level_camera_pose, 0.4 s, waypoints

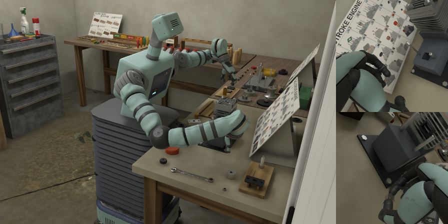R 266 650 1082, 0 100 -1, 13 1 99, 3, tips 15 27 90, 15 49 91, 5 37 53. L 329 502 1510, 0 100 0, -61 0 79, 25, tips 14 -14 91, 13 -65 92, 5 -37 62. Base. Camera 694, 1 41 91, 100 -3 0
R567662521500600499513501599003t500500500i500500500m500500500 L582625628500600500439500579025t500500500i500500500m500500500 B500500500

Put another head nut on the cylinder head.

R561662521500600500530500596000t501507497i501493496 Lm500500499
